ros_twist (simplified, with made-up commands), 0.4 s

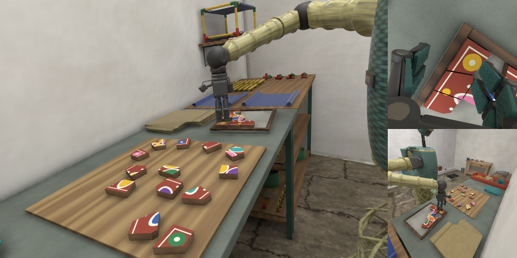R 618 -334 73, 0 -1 -100, 25 -97 1, 72. Base. Camera 328 579 344, 41 -86 -31, -91 -38 -13

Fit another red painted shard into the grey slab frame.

twist: {linear: {x: -0.014, y: 0.204, z: 0.000}, angular: {x: 0.01, y: 0.00, z: -1.20}}
gripper: {position: 0.072}
cmd_vel: {linear: {x: 0.000, y: 0.000}, angular: {z: 0.000}}
